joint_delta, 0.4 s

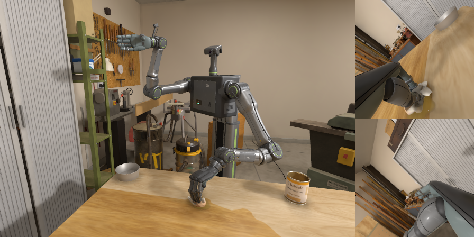R joints 86 -1 103 -1 -101 98, 710 59 842, 59 79 -17, 80 -60 2, 114, tips 18 -13 147, 25 124 148, 5 125 149, -15 125 145, -33 123 122. L joints -1 39 108 32 -51 -5, 581 478 87, 28 14 -95, -94 26 -24, 0, tips 18 -47 149, 25 -63 151, 5 -61 149, -15 -57 145, -33 -60 130. Torso joints 695. Camera 1068 1072 645, -53 -82 -22, -84 54 0

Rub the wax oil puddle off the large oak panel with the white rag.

R500501501501500500500 L458522532502518520501t506456477i498528487m501512494r500500500l500500500
